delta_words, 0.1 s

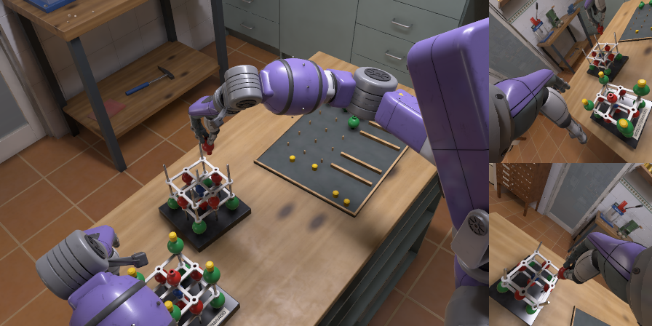R -130 729 770, -4 100 3, -78 -5 63, 3, tips 15 37 124, 24 55 125, 6 56 125, -10 43 56. L -271 701 410, 0 100 0, 30 0 -95, 96, tips 15 12 123, 21 -106 124, 4 -106 125, -13 -107 122. Base. Camera 978, -4 73 68, 100 6 0

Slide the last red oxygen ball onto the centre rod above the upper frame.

R left 27 up 3 near 29 tipaway 0 close 3t501507498i499496499m500496498r500499500 L right 0
